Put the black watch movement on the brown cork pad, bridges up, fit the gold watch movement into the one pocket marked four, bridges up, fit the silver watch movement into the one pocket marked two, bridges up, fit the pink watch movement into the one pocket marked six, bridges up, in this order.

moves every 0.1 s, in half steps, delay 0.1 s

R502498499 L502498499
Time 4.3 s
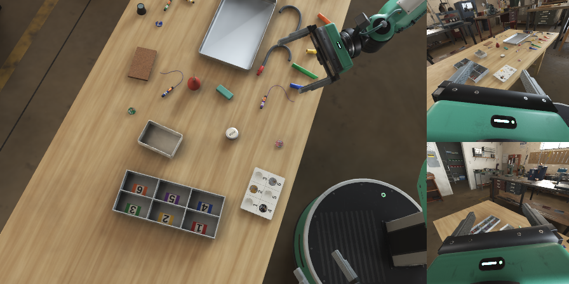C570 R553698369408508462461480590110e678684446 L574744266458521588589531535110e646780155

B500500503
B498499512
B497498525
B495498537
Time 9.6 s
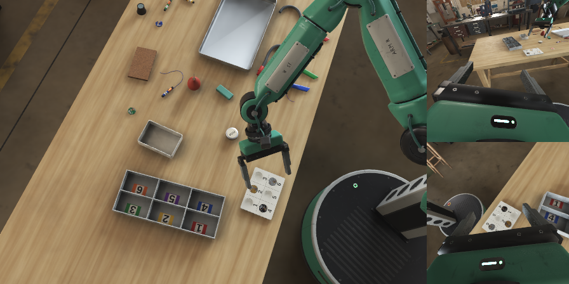C570 R553770322526565429406500466110e591678413 L626744209411521540545531584110e753780171

hold
R503508491500500500460
R504522480500500500460
R506538465498502501460
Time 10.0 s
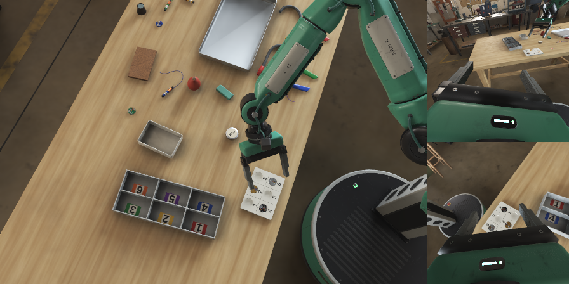C570 R553772321526565429406500466085e591679413 L626744209411521540545531584110e753780171

R505548456498504501460
R506556452500506500478
R505560455501506502500
R504554465
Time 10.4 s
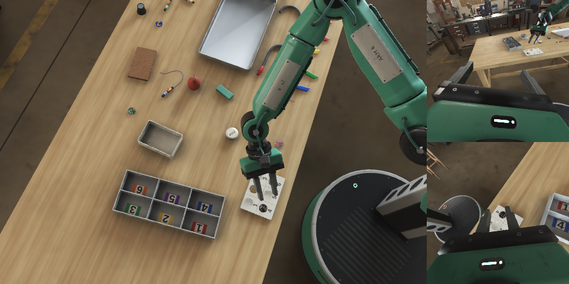C570 R554783311524565428405500468033e583688411 L626744209411521540545531584110e753780171

R503542476500504500500
R504530486
R504522492
R501516497
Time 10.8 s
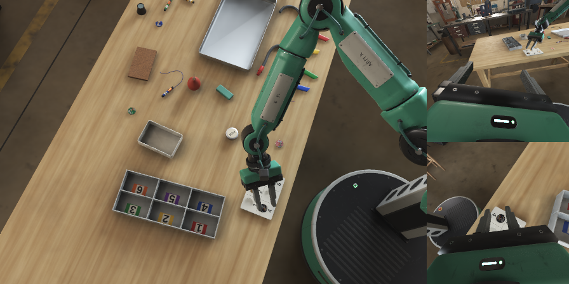C570 R554792307523565427404500470033e577698409 L626744209411521540545531584110e753780171

R502512499
R502508499
R502506499
hold
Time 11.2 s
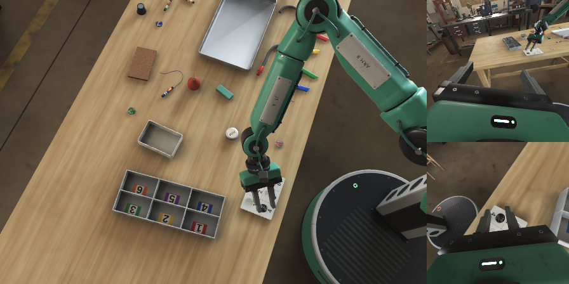C570 R554795306523565427405500470033e576700409 L626744209411521540545531584110e753780171

hold
hold
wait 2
R501506502
R501512502
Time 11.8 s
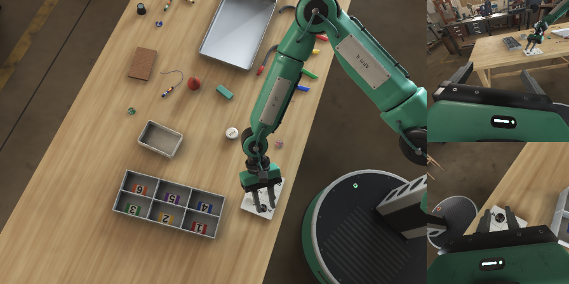C570 R554796307523565427405500470033e576700409 L626744209411521540545531584110e753780171

R501514502
R501512502498502501500
R503510501
R502508499
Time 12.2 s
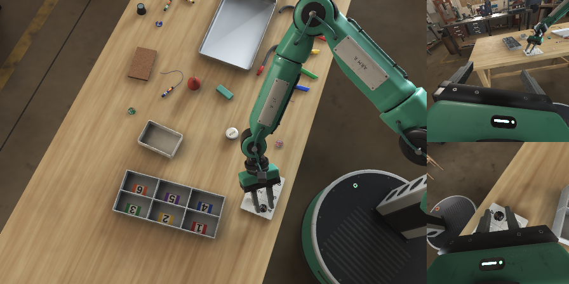C570 R554799307522564427404500471033e575703409 L626744209411521540545531584110e753780171

R502506499
hold
R503500501
R503498501501500502495
